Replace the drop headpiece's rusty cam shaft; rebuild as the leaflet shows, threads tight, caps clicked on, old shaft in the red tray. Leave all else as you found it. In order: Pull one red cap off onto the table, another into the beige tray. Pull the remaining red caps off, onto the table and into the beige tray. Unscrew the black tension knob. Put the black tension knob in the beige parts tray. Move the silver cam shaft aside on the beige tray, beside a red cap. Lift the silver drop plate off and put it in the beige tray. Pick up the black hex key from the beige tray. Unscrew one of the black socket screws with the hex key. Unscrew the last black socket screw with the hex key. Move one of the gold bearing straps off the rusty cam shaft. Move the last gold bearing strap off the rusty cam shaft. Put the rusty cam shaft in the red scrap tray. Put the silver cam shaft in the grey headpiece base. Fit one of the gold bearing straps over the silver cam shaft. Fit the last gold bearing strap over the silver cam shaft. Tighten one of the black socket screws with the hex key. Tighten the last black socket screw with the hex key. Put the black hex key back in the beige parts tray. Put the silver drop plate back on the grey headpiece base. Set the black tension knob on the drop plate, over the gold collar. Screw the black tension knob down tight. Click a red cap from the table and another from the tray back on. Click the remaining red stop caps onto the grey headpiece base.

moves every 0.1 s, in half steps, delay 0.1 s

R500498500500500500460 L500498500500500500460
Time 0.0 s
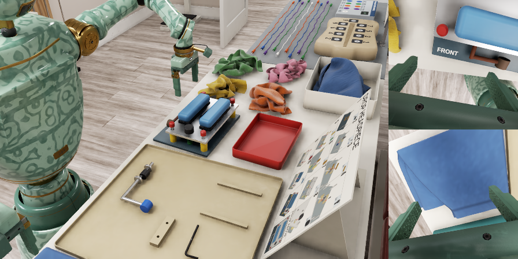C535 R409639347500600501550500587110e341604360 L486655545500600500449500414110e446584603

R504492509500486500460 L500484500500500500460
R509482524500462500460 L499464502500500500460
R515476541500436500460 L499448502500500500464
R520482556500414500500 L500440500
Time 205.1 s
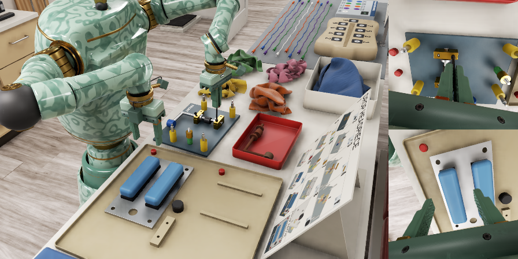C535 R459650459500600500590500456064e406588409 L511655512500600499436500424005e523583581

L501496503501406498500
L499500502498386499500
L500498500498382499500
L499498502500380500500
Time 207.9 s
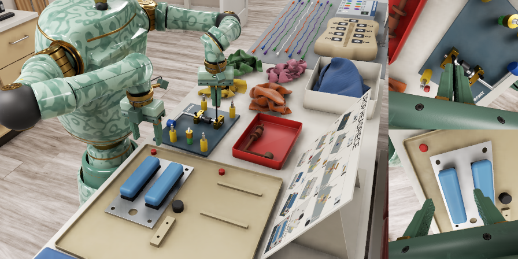C535 R459650459500600500590500456064e406588409 L510655512500600500401500511005e525612582

L500506500
hold
hold
hold
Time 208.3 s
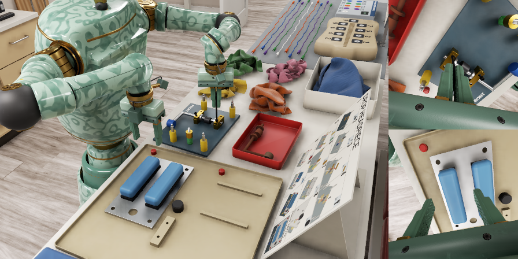C535 R459650459500600500590500456064e406588409 L510656512500600500401500511005e525613582

L499500502500548500500
L496500502500598500500
L498500503500620500500
L498500503500618500500
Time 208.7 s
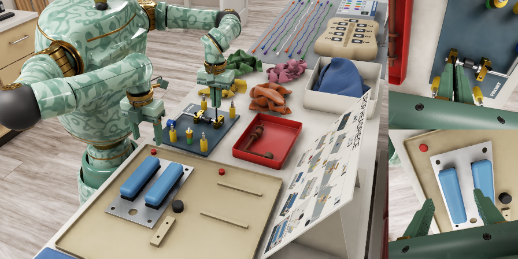C535 R459650459500600500590500456064e406588409 L510656512500600499422501563005e525608583

L498500503501620498500
L498500503501620498500
L500500504503620499500
L500500504502620501500
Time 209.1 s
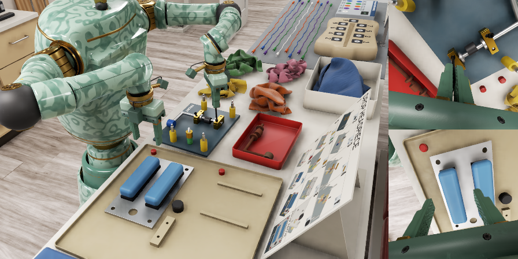C535 R458650459500600500590500456064e406588409 L510656512500600499500501600005e526601583

L501500503502620501500
L501500503501620498500
L501500503501620498500
L501500503500620500500
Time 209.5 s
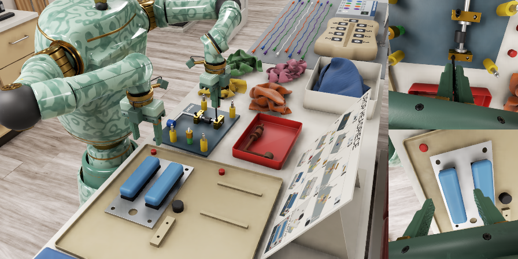C535 R458650459500600500590500456064e406588409 L510656512500600499578500563005e525595583

L501500503502620501500
L501500503502620501500
L501500503503620499500
L501500503500620500500e498488496
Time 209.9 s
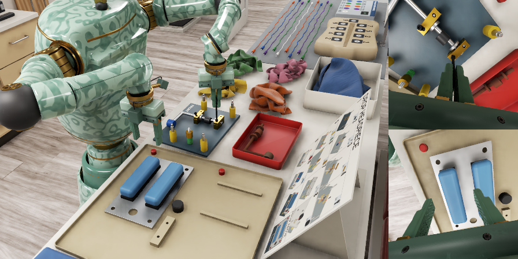C535 R458650459500600500590500456064e406588409 L510656512500600499598500480005e525590583

L501500503500618500500
L502500501502618501500
L502500501503620499500
L500500500503620499500
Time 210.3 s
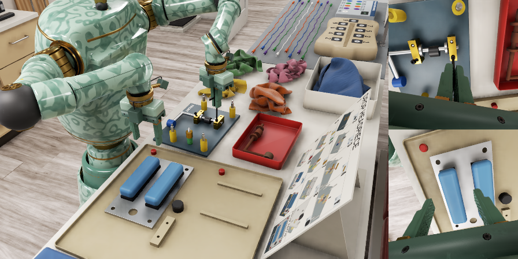C535 R458650459500600500590500456064e406588409 L511656512500600499546499411005e524587582

L500500500502618501500
L500500500502620501500
L499500502500622500500
L499500502500612500500
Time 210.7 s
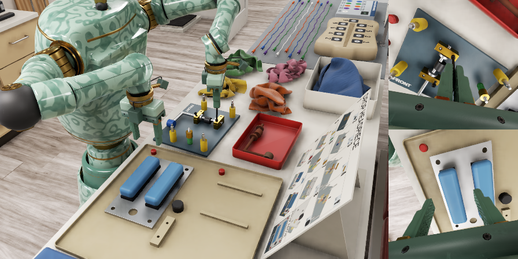C535 R459650459500600500590500456064e406588409 L511656512500600499460499408005e523584581

L499496502502570501500
L499490502503518499500
L501490503503454499500
L501494503501406498500
